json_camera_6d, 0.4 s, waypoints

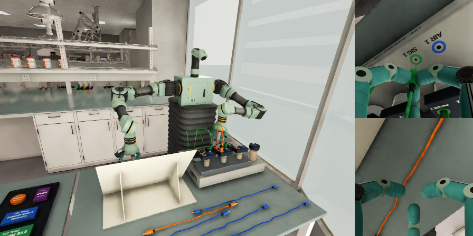R -257 269 970, -4 94 33, -50 -30 81, 26, tips 0 -21 133, 18 10 132, -18 10 132. L 280 167 1211, -14 96 23, 94 6 32, 8, tips 0 11 130, 11 -7 132, -10 -7 132. Base. Camera 658, 4 -94 -33
{"right": {"position": [-0.257, 0.269, 0.970], "rotation": [-0.865, 0.134, -0.483, -0.500, -0.301, 0.812], "gripper": 0.026, "thumb": [0.000, -0.021, 0.133], "index": [0.018, 0.010, 0.132], "middle": [-0.018, 0.010, 0.132]}, "left": {"position": [0.280, 0.167, 1.211], "rotation": [-0.294, -0.265, 0.919, 0.945, 0.065, 0.321], "gripper": 0.008, "thumb": [0.000, 0.011, 0.130], "index": [0.011, -0.007, 0.132], "middle": [-0.010, -0.007, 0.132]}, "base": [0.000, 0.000, 0.000]}

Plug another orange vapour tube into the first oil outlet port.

{"right": {"position": [-0.259, 0.312, 0.985], "rotation": [-0.865, 0.134, -0.483, -0.500, -0.301, 0.812], "gripper": 0.026, "thumb": [0.000, -0.022, 0.132], "index": [0.018, 0.011, 0.132], "middle": [-0.018, 0.010, 0.132]}, "left": {"position": [0.279, 0.179, 1.216], "rotation": [-0.292, -0.317, 0.903, 0.945, 0.053, 0.324], "gripper": 0.000, "thumb": [0.000, 0.004, 0.125], "index": [-0.005, -0.002, 0.121], "middle": [0.004, 0.000, 0.120]}, "base": [0.000, 0.000, 0.000]}
